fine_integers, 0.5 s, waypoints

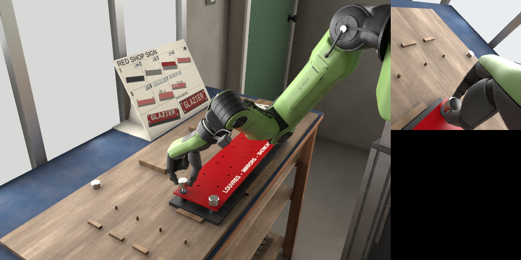R 440 -333 84, 0 0 -100, 68 -74 0, 8, tips 15 31 124, 15 64 125, 7 45 62, -10 43 56. Base. Camera 834 242 579, -53 -71 -45, -80 60 1
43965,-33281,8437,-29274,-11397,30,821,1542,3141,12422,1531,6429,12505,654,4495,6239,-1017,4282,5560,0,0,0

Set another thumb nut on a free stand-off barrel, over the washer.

44037,-33231,7227,-29124,-11708,38,0,1601,4432,12063,1714,5198,12127,648,4517,6310,-1014,4203,5641,0,0,-4
